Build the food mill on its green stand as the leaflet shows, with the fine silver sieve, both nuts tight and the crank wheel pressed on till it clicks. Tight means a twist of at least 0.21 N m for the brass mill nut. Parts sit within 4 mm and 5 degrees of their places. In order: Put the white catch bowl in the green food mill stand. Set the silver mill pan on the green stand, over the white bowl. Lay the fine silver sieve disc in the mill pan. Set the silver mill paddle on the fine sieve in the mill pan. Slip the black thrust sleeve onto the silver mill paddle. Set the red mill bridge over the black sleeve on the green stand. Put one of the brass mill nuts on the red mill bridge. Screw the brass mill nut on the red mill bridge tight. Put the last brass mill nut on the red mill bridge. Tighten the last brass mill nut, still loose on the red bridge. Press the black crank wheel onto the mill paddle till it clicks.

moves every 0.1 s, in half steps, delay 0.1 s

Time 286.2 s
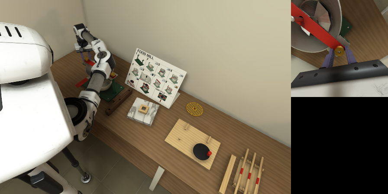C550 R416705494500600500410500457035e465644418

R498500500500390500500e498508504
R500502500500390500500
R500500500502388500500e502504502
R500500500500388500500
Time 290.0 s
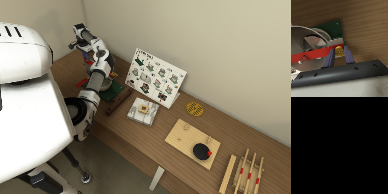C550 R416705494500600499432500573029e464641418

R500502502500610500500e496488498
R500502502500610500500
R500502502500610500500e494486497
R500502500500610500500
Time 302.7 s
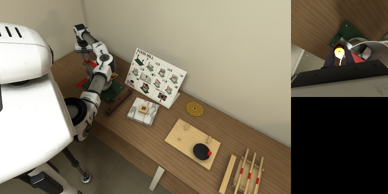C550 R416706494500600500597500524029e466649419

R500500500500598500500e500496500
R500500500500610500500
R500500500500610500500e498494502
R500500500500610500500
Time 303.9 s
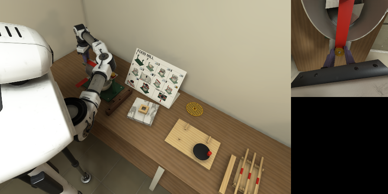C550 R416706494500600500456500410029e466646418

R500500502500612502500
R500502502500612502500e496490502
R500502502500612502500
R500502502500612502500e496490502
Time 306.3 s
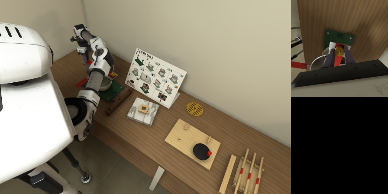C550 R416706494500600500523500597029e464639418

R500500500500526500500
hold
R500500500500502500500
hold
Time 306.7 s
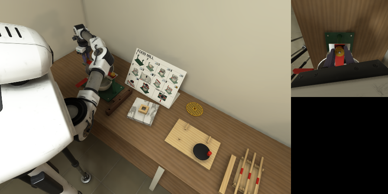C550 R416706494500600500538500593028e463638417

R500500500500500500514
R500500500500500500507
hold
hold
R500500500500492500500
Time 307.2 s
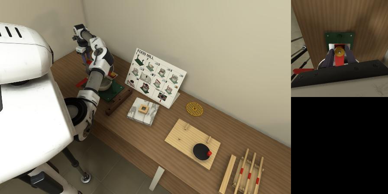C550 R416706494500600500538500592042e463638417

R500500500500456500500
R500500500500416500500e504510502
R500500500500394500500
R500500500500390500504e502508502
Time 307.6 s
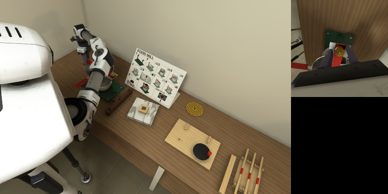C550 R416706494500600500500500600035e464640418

R502502500500390500500
R500500500500390500500e502506500
R500500500500390500500
R500500500500390500500
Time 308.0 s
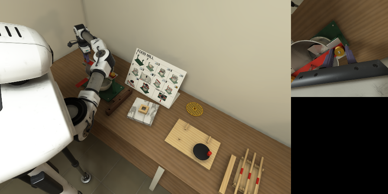C550 R416706494500600500429500571035e465642418

R502502500500390500500e502508502
R502502500500390500500
R500498500500390500500
R500500500500390500500e500508502
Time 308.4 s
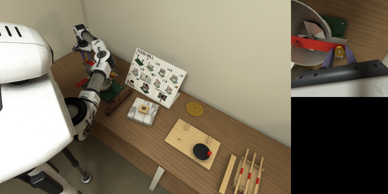C550 R416706494500600500400500510035e465643418

R500500502502390500500
R498500500502388500500e502502500
R500500500500388498500
R500500500500396498500
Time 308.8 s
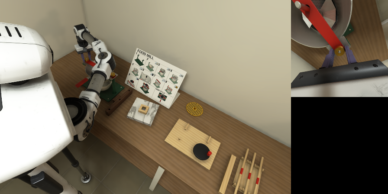C550 R416706494500600500429500429035e466645418

R500500500500434500500
R500500500500474500500
hold
R498500500500500500465
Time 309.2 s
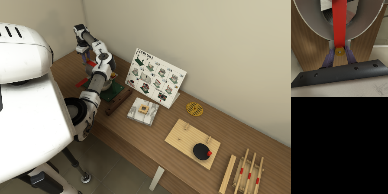C550 R416706494500600500462500407035e466646419

R500500500
hold
hold
R500500500500504500500
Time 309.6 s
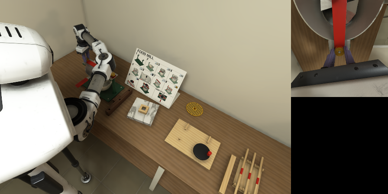C550 R416706494500600500462500407028e466646419

R500500500500524500500e498492500
R500500500500544500500
R500500500500556500500
R500500500500560500500
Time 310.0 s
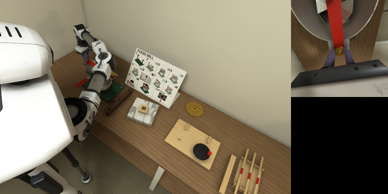C550 R416706494500600500449500414027e466646419

R500500500500560500500e498492500
R500500500500558500500
R500500500500540500500
hold
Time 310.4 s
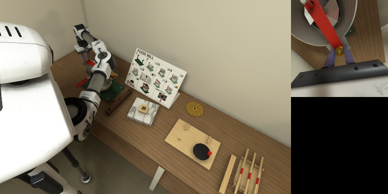C550 R416706494500600500418500443027e465645418

hold
hold
R500500500500504500519
hold
hold
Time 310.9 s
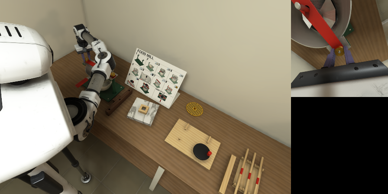C550 R416706494500600500416500446027e465645418

hold
hold
hold
hold
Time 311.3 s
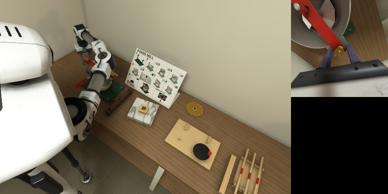C550 R416706494500600500415500447046e465645418

hold
R500476500
R504452496500496500540
R526444478500492498540e529460485
R552456456500490496540
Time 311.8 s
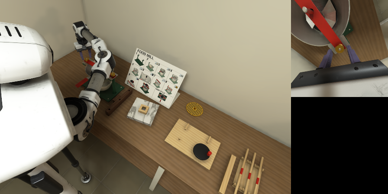C550 R418699492501600500417501445049e468640417

R576476441499488494540
R586494433499486492540
R591506430499484490532e593476448
R591506428499484492500e590474442
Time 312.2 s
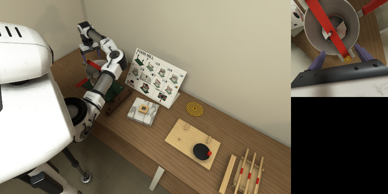C550 R435696480506600501422505437106e487635408

R591506426497486492500e584480439
R591508428497486492500e578484437
R591510428497486492500e572486434
R591512428497486492500e574504432
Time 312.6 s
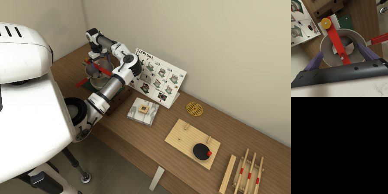C550 R453697465512599501430509430110e503631395

R591512428497486492500e572520432
R589514430495486491500e567516428
R589514430495486491500e557500423
R589514430495486491500e552494418
